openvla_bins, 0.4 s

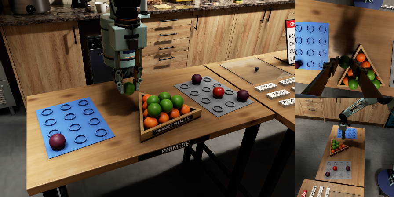R -77 -52 932, -3 85 53, 91 -19 36, 50. Base. Camera 591, 2 -85 -53

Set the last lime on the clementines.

191 131 147 128 105 112 70 128 128 128
